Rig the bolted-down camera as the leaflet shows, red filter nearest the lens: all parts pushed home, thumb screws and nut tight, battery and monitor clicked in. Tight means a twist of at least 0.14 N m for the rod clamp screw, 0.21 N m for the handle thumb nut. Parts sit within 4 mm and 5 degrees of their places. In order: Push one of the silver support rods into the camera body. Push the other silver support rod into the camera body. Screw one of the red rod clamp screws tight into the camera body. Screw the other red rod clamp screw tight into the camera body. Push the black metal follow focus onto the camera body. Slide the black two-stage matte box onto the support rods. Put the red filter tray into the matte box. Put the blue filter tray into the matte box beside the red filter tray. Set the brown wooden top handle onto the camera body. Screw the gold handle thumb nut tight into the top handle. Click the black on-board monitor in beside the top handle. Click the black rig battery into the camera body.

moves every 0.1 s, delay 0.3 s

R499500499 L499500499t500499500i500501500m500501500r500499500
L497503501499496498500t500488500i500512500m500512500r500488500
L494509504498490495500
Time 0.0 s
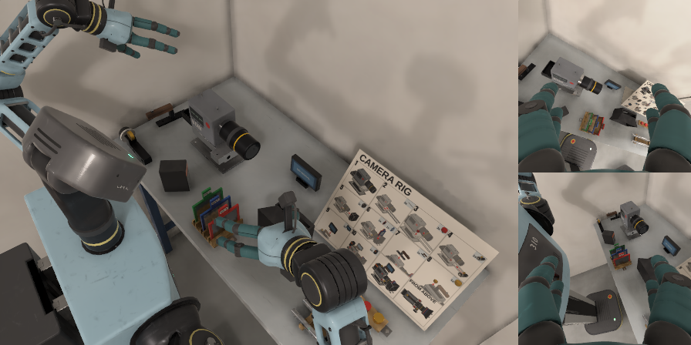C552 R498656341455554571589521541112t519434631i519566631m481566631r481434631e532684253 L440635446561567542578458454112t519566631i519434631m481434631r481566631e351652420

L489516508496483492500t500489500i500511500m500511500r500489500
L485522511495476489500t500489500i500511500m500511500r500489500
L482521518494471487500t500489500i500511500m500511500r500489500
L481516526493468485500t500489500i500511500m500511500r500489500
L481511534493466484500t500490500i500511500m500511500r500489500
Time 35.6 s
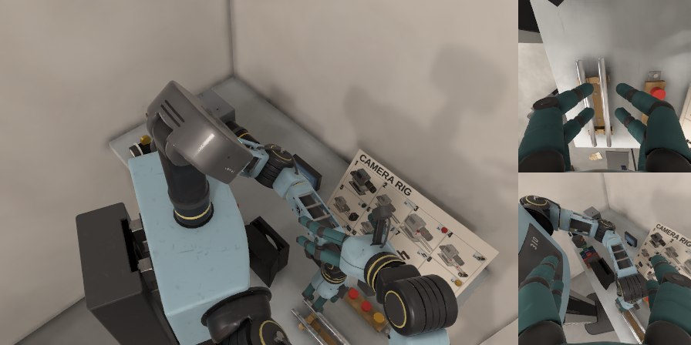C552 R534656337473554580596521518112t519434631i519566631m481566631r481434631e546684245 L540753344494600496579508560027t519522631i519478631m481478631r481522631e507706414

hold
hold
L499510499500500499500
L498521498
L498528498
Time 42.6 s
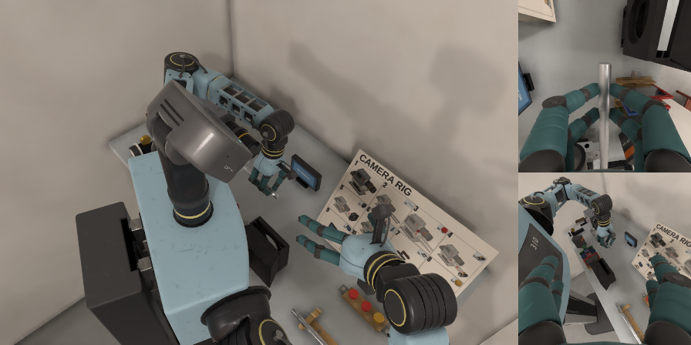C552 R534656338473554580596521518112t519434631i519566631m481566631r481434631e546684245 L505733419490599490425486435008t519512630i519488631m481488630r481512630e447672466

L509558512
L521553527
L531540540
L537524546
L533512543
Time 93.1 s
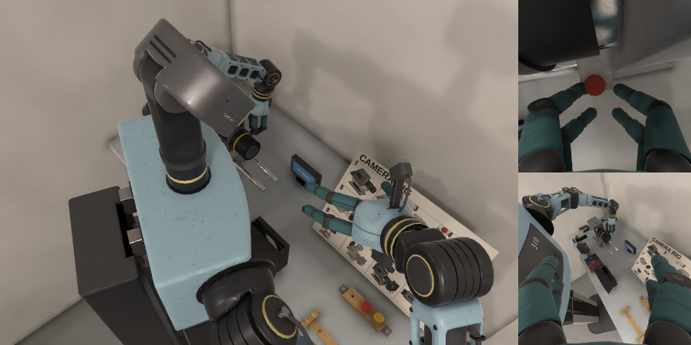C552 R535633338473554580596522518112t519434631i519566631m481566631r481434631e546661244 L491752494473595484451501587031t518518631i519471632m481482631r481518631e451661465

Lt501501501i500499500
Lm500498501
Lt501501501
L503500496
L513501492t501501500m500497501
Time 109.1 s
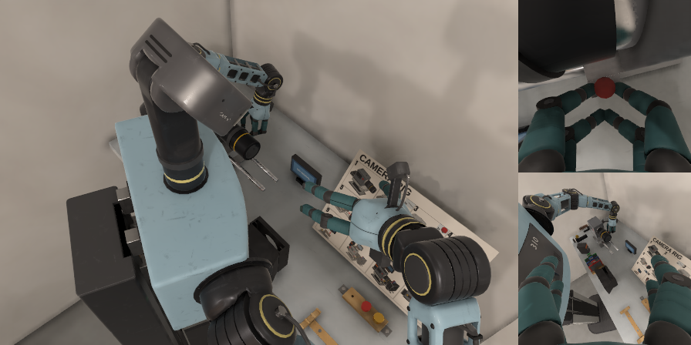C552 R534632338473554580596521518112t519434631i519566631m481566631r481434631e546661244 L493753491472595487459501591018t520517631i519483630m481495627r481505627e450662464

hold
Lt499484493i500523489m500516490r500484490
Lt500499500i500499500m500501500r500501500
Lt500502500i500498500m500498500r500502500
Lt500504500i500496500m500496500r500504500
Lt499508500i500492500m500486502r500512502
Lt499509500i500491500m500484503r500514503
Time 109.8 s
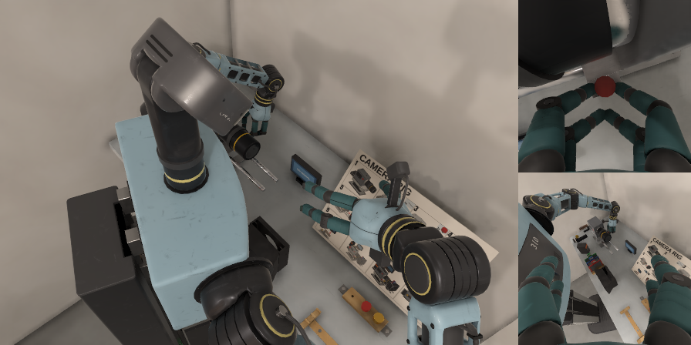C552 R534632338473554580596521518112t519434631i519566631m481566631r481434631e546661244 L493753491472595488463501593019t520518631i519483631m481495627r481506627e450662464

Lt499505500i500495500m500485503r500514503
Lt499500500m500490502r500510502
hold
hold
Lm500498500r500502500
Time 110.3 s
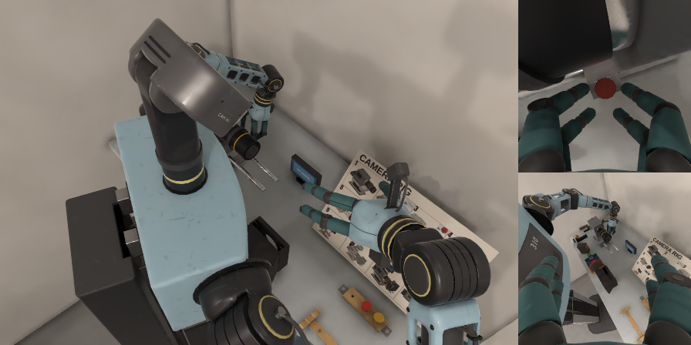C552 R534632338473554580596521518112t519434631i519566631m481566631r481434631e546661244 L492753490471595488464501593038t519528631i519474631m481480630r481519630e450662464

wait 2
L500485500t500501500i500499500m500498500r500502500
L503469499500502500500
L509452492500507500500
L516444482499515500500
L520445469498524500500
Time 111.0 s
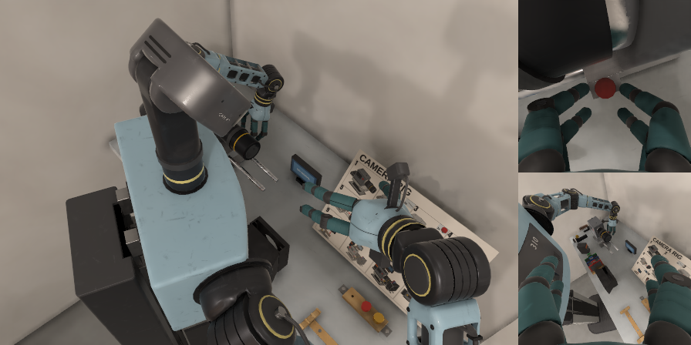C552 R534633338473554580596521518112t519434631i519566631m481566631r481434631e546661244 L493752490471595488464501593036t519526631i519474631m481474631r481526631e450661464

L523450459497531500500
L524455453497535500500
L525457451497537501500
L524458450497537501500
L524459450496537501500
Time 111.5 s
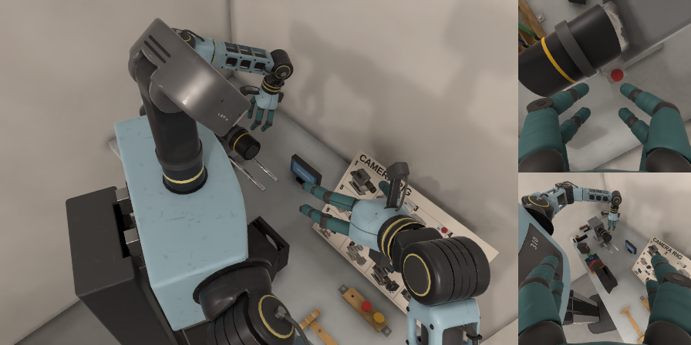C552 R534633338473554580596521518112t519434631i519566631m481566631r481434631e546661244 L499731483470595494487502599038t519527631i519473631m481473631r481527631e446654466

L524463449496537500500e521502501
L524468449496538500500e526505500
L524477449497538500500e530507499
L524485450497538500500
L523492450497538500500
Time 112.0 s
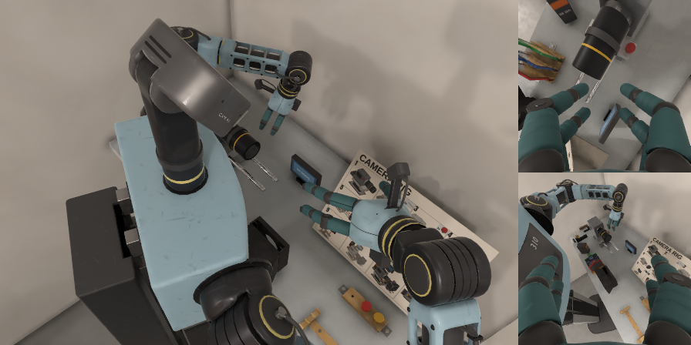C552 R534633338473554580596521518112t519434631i519566631m481566631r481434631e546661244 L509714463470595507539505592038t519527631i519473631m481473631r481527631e450653466

L523496450497537500500e537509494
L523499450497537500500e540504492
L523499450497537500500e540498492
L523499450497537500500e542493490
L522499451497537500500e541492488
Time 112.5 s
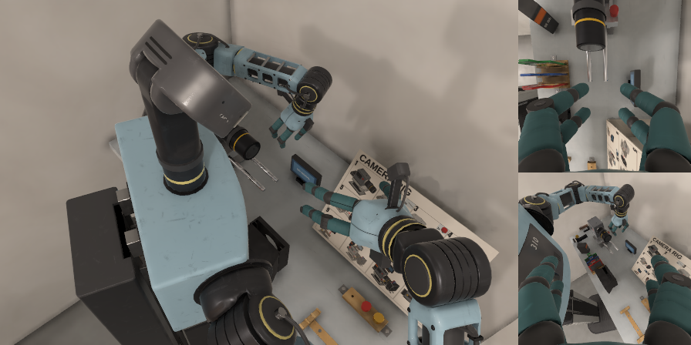C552 R534633338473554580596521518112t519434631i519566631m481566631r481434631e546661245 L520708442477596518581508558038t519527631i519473631m481473631r481527631e463657465

L522499451497537500500e539496486
L522499451496537499500e538493484
L522500451496537499500e538490482
L522500452497537499500
L522499452497537499500
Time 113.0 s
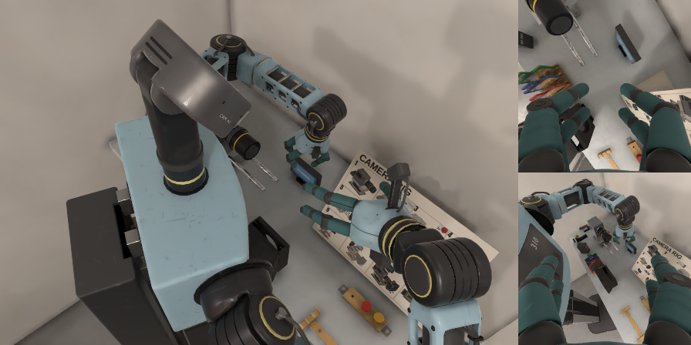C552 R534633338473554580596521518112t519434631i519566631m481566631r481434631e546661244 L530708422489596524599510507038t519527631i519473631m481473631r481527631e480655461

L523499452497537499500
L523499452496537499500
L523502453496537500500
L522509453496537500500
L523519453497537499500
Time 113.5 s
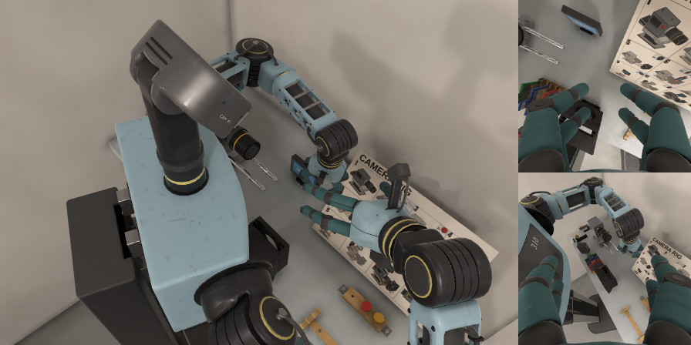C552 R534633338473554580596521518112t519434631i519566631m481566631r481434631e546661244 L541708401502597523589509455038t519527631i519473631m481473631r481527631e496653452

L523534452497537499500
L523547452496538499500e517525468
L522557453496538499500
L522562453496537498500
L522564453496537498500
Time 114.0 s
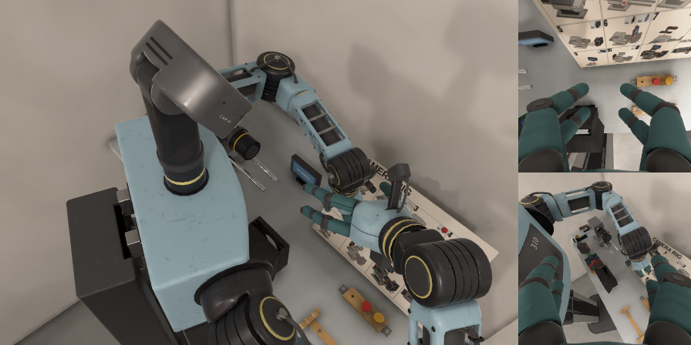C552 R534633338473554580596521518112t519434631i519566631m481566631r481434631e546661244 L551714381512598515552507415038t519527631i519473631m481473631r481527631e508655440

L522564453496537498500
L521564455496536498500
L520562459496533498500
L515556470496525498500
L509547482497516498500
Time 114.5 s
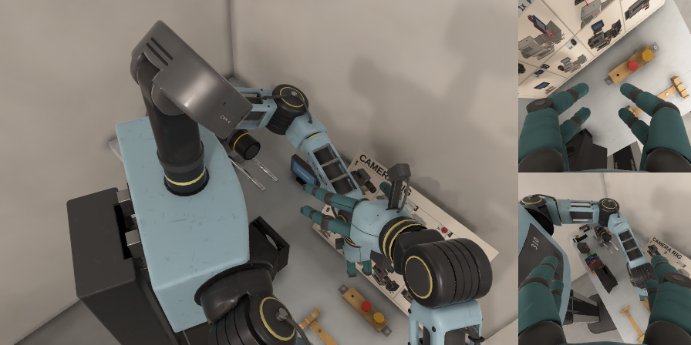C552 R534633338473554580596521518112t519434631i519566631m481566631r481434631e546661244 L562739361516599503501503400038t519527631i519473631m481473631r481527631e514666422

L503531493
hold
L498506501
hold
hold
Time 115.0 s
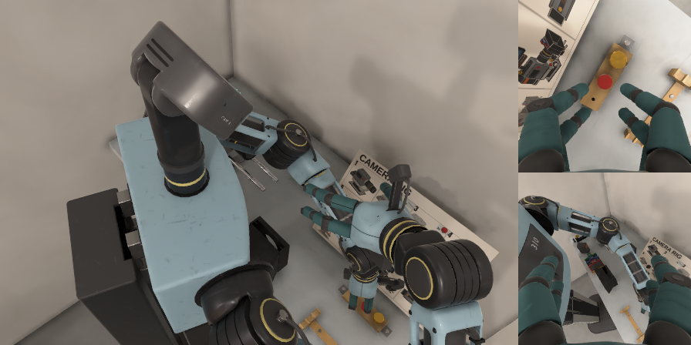C552 R535633337473554580596521518112t519434631i519566631m481566631r481434631e546661245 L568761348516598494467500406038t519527631i519473631m481473631r481527631e514676406

hold
hold
hold
L499500502
L499500503
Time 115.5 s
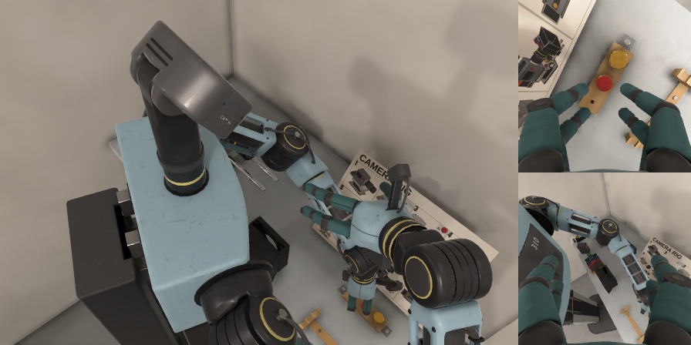C552 R534633337473554580596521518112t519434631i519566631m481566631r481434631e546661245 L568762348517598494467500406038t519527631i519473631m481473631r481527631e513677405

hold
hold
hold
L498511500
L498521499501500500500
L497526499
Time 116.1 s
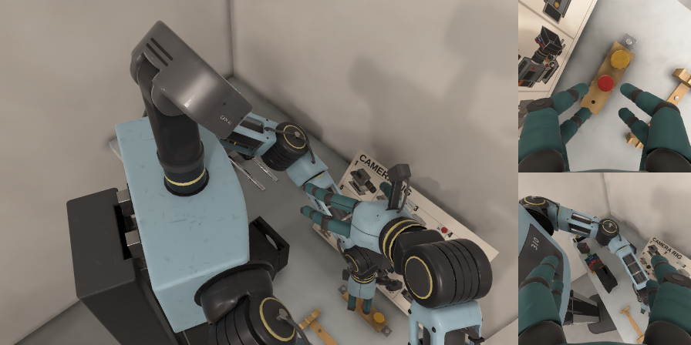C552 R534633337473554580596521518112t519434631i519566631m481566631r481434631e546661245 L568763349517598493467499406038t519527631i519473631m481473631r481527631e513677406

L498522499
L498513500
hold
hold
hold
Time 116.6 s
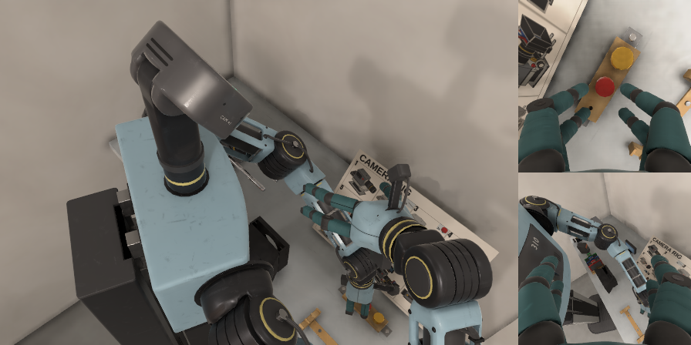C552 R534633337473554580596521518112t519434631i519566631m481566631r481434631e546661245 L568770348517598494467500406038t519527631i519473631m481473631r481527631e512680401

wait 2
Lt500490500i500510500m500510500r500490500
Lt500493499i500510498m500511498r500489498
Lt500483494i500526490m500527490r500474490
Lt500474487i500539478m500539478r500461478
Lt500472486i500539476m500537476r500463477
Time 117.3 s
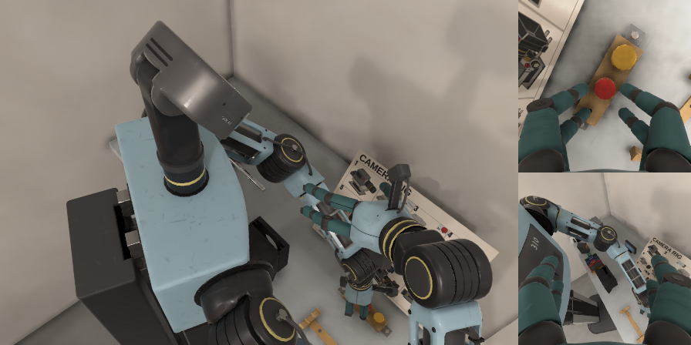C552 R534633337473554580596521518112t519434631i519566631m481566631r481434631e546661245 L568771348517598495467500406035t519525631i519474631m481474631r481526631e511680400

Lm500525484r500475484
Li500538477m500524484r500477485
Lt500474488i500537478m500524485
Lt500476489i500536479m500522486r500478486
Lt500477490i500535480m500521487r500479487
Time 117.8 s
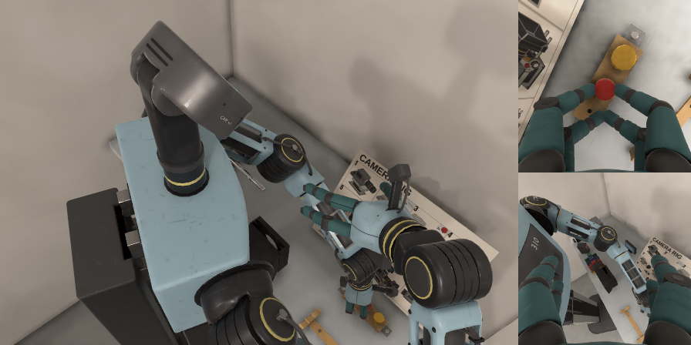C552 R534633337473554580596521518112t519434631i519566631m481566631r481434631e546661245 L568771348517598494467500406018t519517629i519483629m481495625r481505625e511680400

Lt500479491i500534482m500519488r500481489
Lt500480491i500532483m500518489r500483489
L498497500t500481492i500530485m500516491r500485491
L499486500t500482493i500528486m500514492r500486492
L499471501t500483493i500528487r500487493
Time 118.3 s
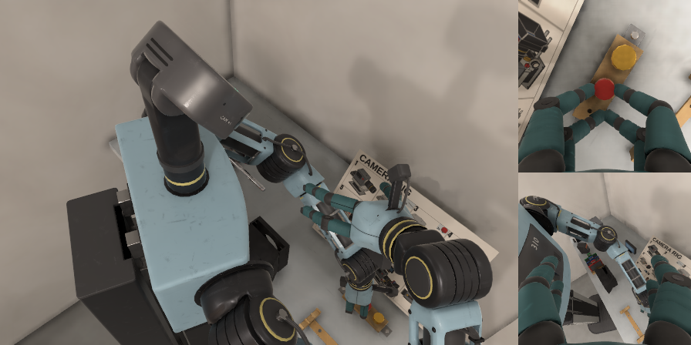C552 R534633337473554580596521518112t519434631i519566631m481566631r481434631e546661245 L568771348517598494467500406019t519517629i519482629m481495626r481505626e511680400

L499452501i500527487m500513492
L499439501t500483494i500526488m500512493r500488494
L499428501t500484494
L499422501i500525489m500511494r500489494
L498422501t500485494i500524489
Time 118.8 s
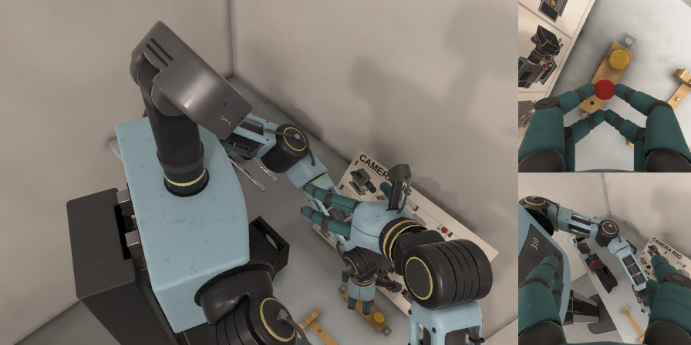C552 R534633337473554580596521518112t519434631i519566631m481566631r481434631e546661245 L568761348518598494467500406019t519517630i519482630m481495626r481505626e513677405

L498425501i500523490m500510495r500490495
L498435501t500486495m500509495r500491495
L499447501
L499466501i500522491m500509496r500492496
hold
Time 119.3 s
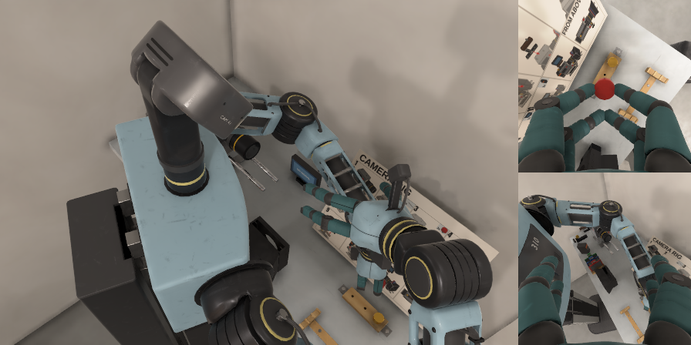C552 R534633337473554580596521518112t519434631i519566631m481566631r481434631e546661244 L568730348518598494467500406019t519518630i519482630m481494626r481506626e518663415

L498494501
Lt500487495i500521491m500508496
Lr500493496
Lt500488496i500520492m500507497r500494497
B497501503
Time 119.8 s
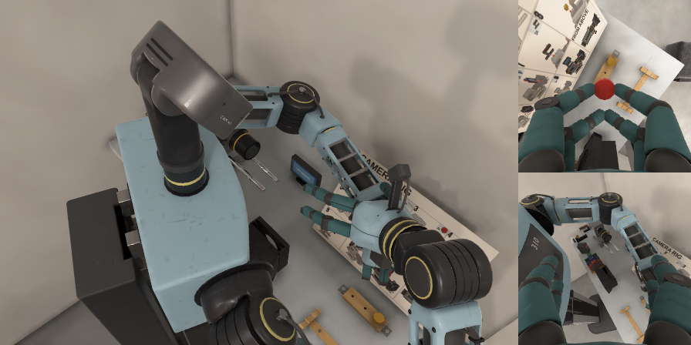C552 R534633337473554580596521518112t519434631i519566631m481566631r481434631e546661245 L568719348517598494467500406019t519518630i519482630m481494627r481506626e519656417

B487502512
B473503524
B460505536
Lt500489496i500519492m500506497r500494497 B450506545
Lr500495498 B443507552
Li500519493m500505497 B439507555
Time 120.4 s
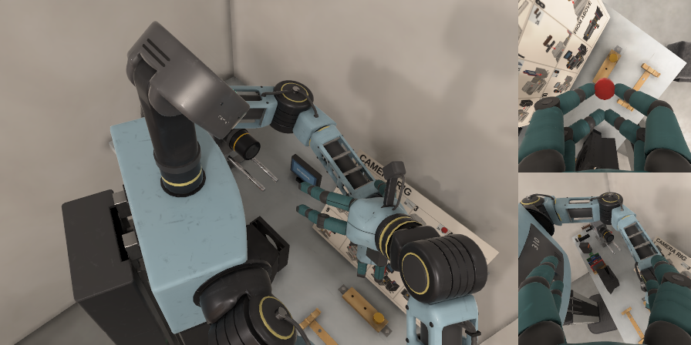C552 R531633339470554579595522522112t519434631i519566631m481566631r481434631e544661246 L563720351517598495471500404020t519518630i519482630m481494627r481506626e510656418

B440506555
B444506552
B451506545
B461505535
B473503524
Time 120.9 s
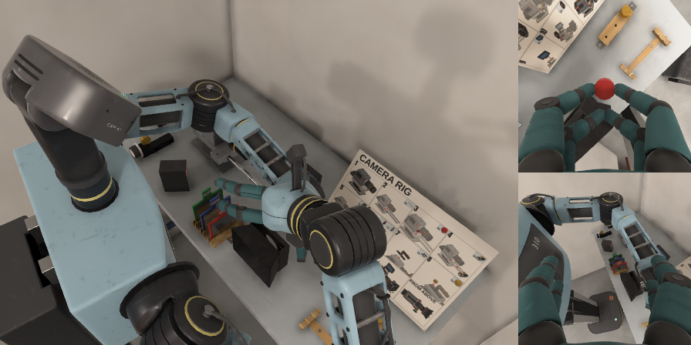C552 R497632343456554572589521539112t519434631i519566631m481566631r481434631e531661255 L527719361518598498489500401020t519518630i519482630m481494627r481506627e465656417

B487501512
hold
hold
hold
hold
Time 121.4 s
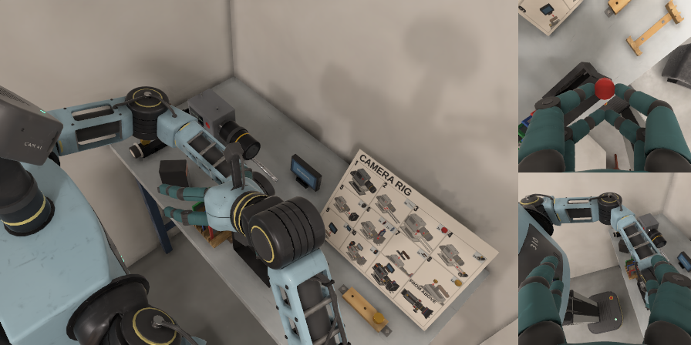C552 R478632342448554566584521549112t519434631i519566631m481566631r481434631e522661259 L506719363519598501501500400020t519518630i519482630m481494627r481506627e438657412

hold
hold
hold
hold
hold
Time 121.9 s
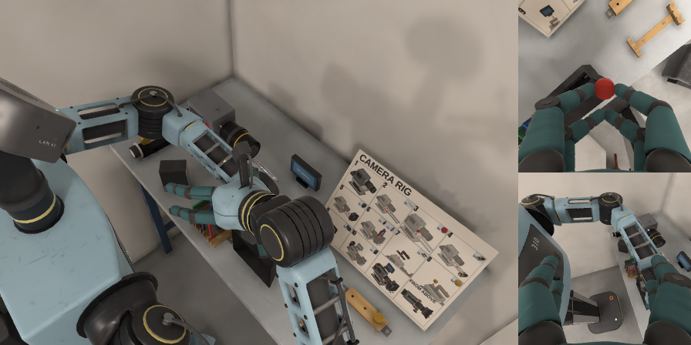C552 R480633343448554566584521549112t519434631i519566631m481566631r481434631e523661259 L508719364518598500501500400020t519518630i519482630m481494627r481506627e439656412

hold
hold
hold
L491501513500496500500
L484504528500491500500
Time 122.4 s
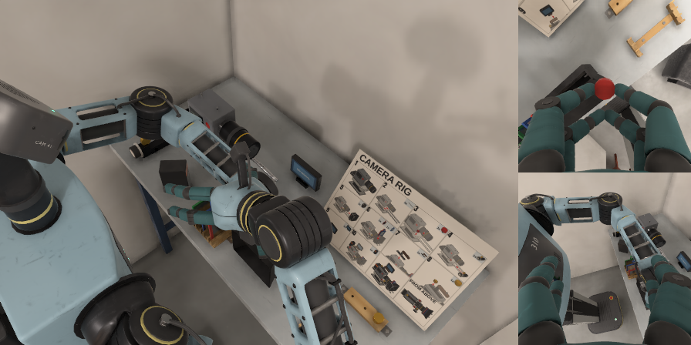C552 R481633343448554566584522549112t519434631i519566631m481566631r481434631e522661259 L508719364518598500501500400020t519518630i519482630m481494627r481506627e439656412

L475508546500486500500
L469510558500482500500
L463511567500479500500
L460511571500478500500
L459512573500477501500
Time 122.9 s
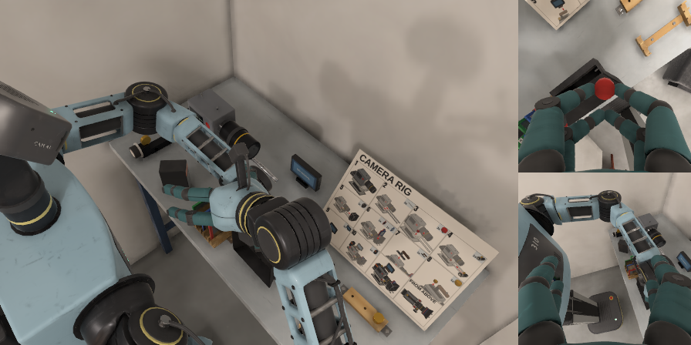C552 R480633342448554566584521549112t519434631i519566631m481566631r481434631e522661259 L504720371518598502509500400020t519518630i519482630m481494627r481506627e434657418

L459513574500477501500
L460513574500476501500
L460512575500476501500
L460512574501476500500
L459512575501477501500
